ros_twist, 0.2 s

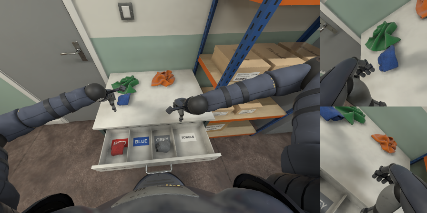R 461 -138 903, 0 -1 -100, 99 14 0, 76, tips 15 1 124, 21 92 125, 4 92 126, -12 93 122, -28 95 107. L 554 232 913, -1 -1 -100, -97 -26 1, 76, tips 15 -1 124, 21 -92 125, 4 -92 125, -13 -93 121, -27 -90 109. Base. Head -5 52. Camera 126 -7 1406, 61 -5 -79, -9 -100 0

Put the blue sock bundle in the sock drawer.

right_twist: {linear: {x: 0.000, y: 0.000, z: 0.000}, angular: {x: 0.00, y: 0.00, z: 0.00}}
right_gripper: {position: 0.076}
right_thumb: {thumb_x: 0.000, thumb_y: 0.000, thumb_z: 0.000}
right_index: {index_x: 0.000, index_y: 0.000, index_z: 0.000}
right_middle: {middle_x: 0.000, middle_y: 0.000, middle_z: 0.000}
right_ring: {ring_x: 0.000, ring_y: 0.000, ring_z: 0.000}
right_little: {little_x: 0.000, little_y: 0.000, little_z: 0.000}
left_twist: {linear: {x: 0.019, y: -0.004, z: 0.000}, angular: {x: 0.00, y: 0.00, z: 0.00}}
left_gripper: {position: 0.078}
left_thumb: {thumb_x: 0.000, thumb_y: 0.008, thumb_z: 0.000}
left_index: {index_x: 0.000, index_y: -0.008, index_z: 0.002}
left_middle: {middle_x: 0.000, middle_y: -0.011, middle_z: -0.001}
left_ring: {ring_x: 0.000, ring_y: -0.010, ring_z: 0.000}
left_little: {little_x: -0.001, little_y: -0.012, little_z: -0.003}
cmd_vel: {linear: {x: 0.000, y: 0.000}, angular: {z: 0.00}}
head: {pan: 0.00, tilt: 0.00}
